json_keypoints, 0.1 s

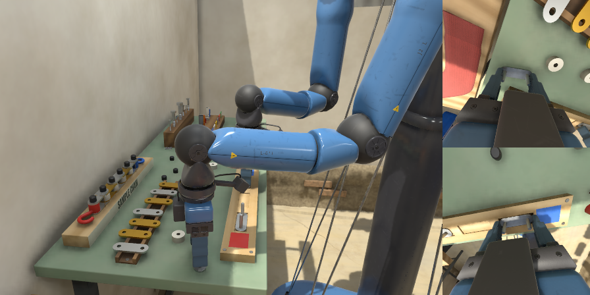R 353 -49 41, 0 0 -100, -24 -97 0, 66. L 505 241 26, 0 0 -100, 3 -100 0, 57. Base. Camera 522 777 452, -11 -93 -36, -99 11 1
{"right": {"points": [353.2, -49.3, 160.8, 363.2, -7.6, 40.8, 342.6, -90.8, 40.8]}, "left": {"points": [504.8, 241.5, 146.0, 506.0, 202.7, 26.1, 503.5, 279.4, 25.8]}, "base": [0.0, 0.0, 0.000]}

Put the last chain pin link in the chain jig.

{"right": {"points": [353.4, -49.3, 164.0, 363.4, -7.6, 44.1, 342.7, -90.8, 44.0]}, "left": {"points": [504.2, 240.6, 149.2, 505.3, 206.9, 29.3, 503.1, 273.6, 29.1]}, "base": [-0.1, 0.0, 0.000]}
